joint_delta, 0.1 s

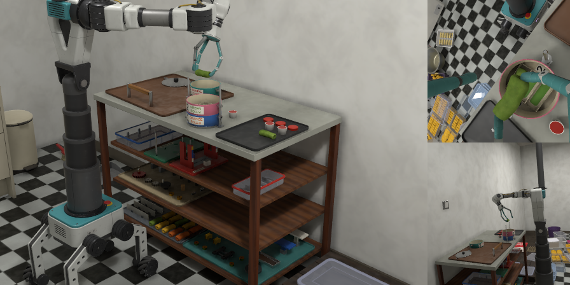R joints 93 67 -92 110 110 -111 45, 392 -384 243, -47 -2 -88, 88 2 -47, 79, tips 0 -46 200, 40 23 200, -40 23 200. Torso joints 428. Base. Camera -1513 -2126 995, 69 61 -39, 66 -75 0

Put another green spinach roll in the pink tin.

R498502500501500504499485t500500500i496499500m504499500 B500500500
